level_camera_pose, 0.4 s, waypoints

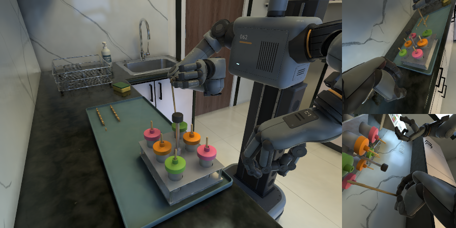R -4 185 532, -96 5 -27, 25 -28 -93, 0, tips 17 38 107, 24 52 109, 6 44 66, -13 42 58. L 182 269 276, 0 100 1, 99 0 -12, 30, tips 16 -23 124, 26 -70 124, 6 -70 124, -13 -40 66. Base. Camera 428, -1 48 88, 100 2 0
R499546383404505473525472407000t500500500i500500500m500500500r500500500 L545567319500600501599500488030t500500500i500500500m500500500r500500500 B500500500

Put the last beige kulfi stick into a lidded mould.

R504547379404497473527471408000t501503499i500497498 L545567319500600501599500488031t500501500
